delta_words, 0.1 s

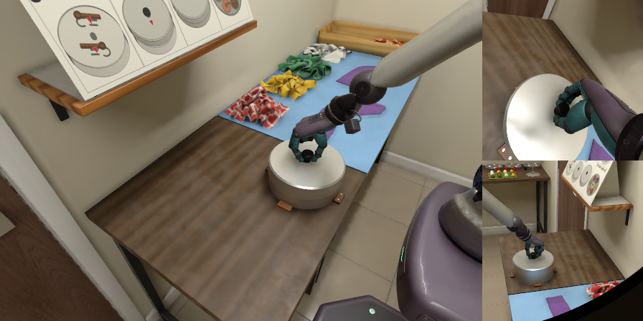R 162 519 581, 3 100 -1, -97 3 25, 17, tips 15 25 124, 24 57 124, 6 57 123, -10 43 56, -22 42 51. Base. Camera 1465, -2 67 74, 100 3 0

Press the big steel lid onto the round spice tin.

R right 2 up 1 near 1 tipright 1 close 15t502518495i499493498m501497499r500500500l500500500 B500500500
